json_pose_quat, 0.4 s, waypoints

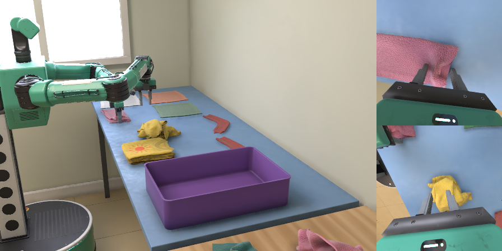R 614 -125 154, 0 0 -100, 100 -1 0, 35. L 499 77 17, 0 12 -99, 0 -99 -12, 58. Base. Camera 187 -2062 740, 30 89 -34, 94 -33 -2
{"right": {"position": [0.614, -0.125, 0.154], "rotation": [0.002, 0.710, 0.704, 0.001], "gripper": 0.035}, "left": {"position": [0.499, 0.077, 0.017], "rotation": [0.059, -0.998, -0.002, -0.001], "gripper": 0.058}, "base": [0.000, 0.000, 0.000]}

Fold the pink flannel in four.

{"right": {"position": [0.615, -0.125, 0.154]}, "left": {"position": [0.498, 0.082, 0.013], "rotation": [0.068, -0.998, -0.002, -0.001], "gripper": 0.042}}
